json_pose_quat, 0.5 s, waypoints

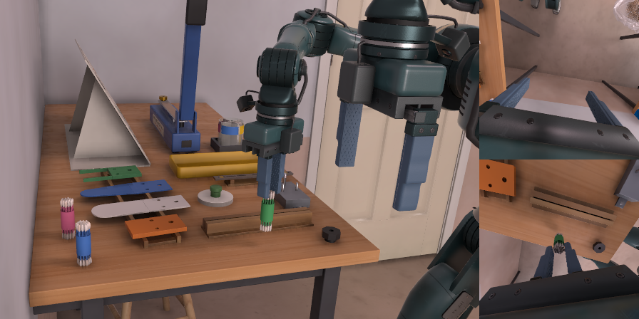R 503 -59 114, 0 -1 -100, -83 -56 1, 22. L 519 279 266, 0 0 -100, 0 100 0, 110. Base. Camera 794 708 438, -28 -91 -32, -96 27 6
{"right": {"position": [0.503, -0.059, 0.114], "rotation": [0.004, 0.883, -0.470, 0.000], "gripper": 0.022}, "left": {"position": [0.519, 0.279, 0.266], "rotation": [0.000, 0.000, 1.000, 0.000], "gripper": 0.110}, "base": [0.000, 0.000, 0.000]}

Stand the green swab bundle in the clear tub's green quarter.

{"right": {"position": [0.494, -0.045, 0.182], "rotation": [0.004, 0.848, -0.530, -0.001], "gripper": 0.020}}
